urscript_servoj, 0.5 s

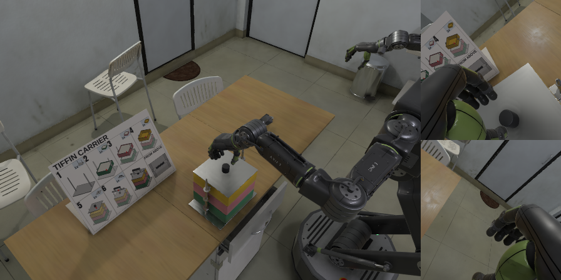R joints 80 96 -74 131 62 -56 45, 422 -371 267, 21 -2 -98, 98 0 21, 55, tips 15 12 124, 21 81 126, 4 82 125, -13 82 121, -28 84 110. L joints 93 93 -85 96 88 -61 6, 439 524 250, -1 -2 -100, -100 -3 1, 40, tips 15 -20 124, 21 -74 126, 4 -75 126, -12 -75 121, -28 -77 109. Torso joints 399. Base. Camera -43 1105 1058, 50 -52 -69, -71 -71 1
servoj([1.4038, 1.6703, -1.2985, 2.2865, 1.0739, -0.9721, 0.7822]) # right
rq_move(109) # right
set_thumb([0.015, 0.012, 0.124]) # right
set_index([0.021, 0.081, 0.126]) # right
set_middle([0.004, 0.082, 0.125]) # right
set_ring([-0.013, 0.082, 0.121]) # right
set_little([-0.028, 0.084, 0.110]) # right
servoj([1.6158, 1.6200, -1.4878, 1.6813, 1.5375, -1.0635, 0.1047]) # left
rq_move(150) # left
set_thumb([0.015, -0.020, 0.124]) # left
set_index([0.021, -0.074, 0.126]) # left
set_middle([0.004, -0.075, 0.126]) # left
set_ring([-0.012, -0.075, 0.121]) # left
set_little([-0.028, -0.077, 0.109]) # left
set_torso([0.399])
set_base([0.000, 0.000, 0.0000])

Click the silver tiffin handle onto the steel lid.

set_middle([0.004, 0.081, 0.125]) # right
servoj([1.6031, 1.5205, -1.4522, 1.8009, 1.4177, -1.1082, 0.3482]) # left
rq_move(155) # left
set_thumb([0.015, -0.021, 0.124]) # left
set_index([0.021, -0.073, 0.126]) # left
set_middle([0.004, -0.074, 0.125]) # left
set_ring([-0.012, -0.074, 0.121]) # left
set_little([-0.028, -0.076, 0.109]) # left
